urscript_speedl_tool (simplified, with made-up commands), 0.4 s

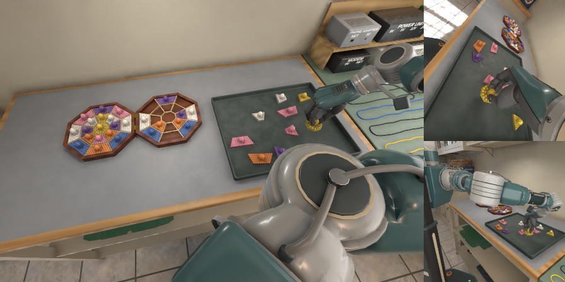R 333 475 382, 0 100 1, -100 0 1, 8, tips 15 34 124, 24 57 126, 6 56 125, -10 42 56, -22 42 51. Base. Head -46 57. Camera 1345, 0 84 54, 100 0 0

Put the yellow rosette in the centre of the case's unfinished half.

speedl(in_tool([-0.007, 0.084, -0.009, -0.01, 0.00, -0.14]), a=5)
rq_move(255)
set_thumb([0.000, 0.000, 0.000])
set_index([0.000, 0.000, 0.000])
set_middle([0.000, 0.000, 0.000])
set_ring([0.000, 0.000, 0.000])
set_little([0.000, 0.000, 0.000])
set_base([0.000, 0.000, 0.000])
set_head([0.00, 0.00])
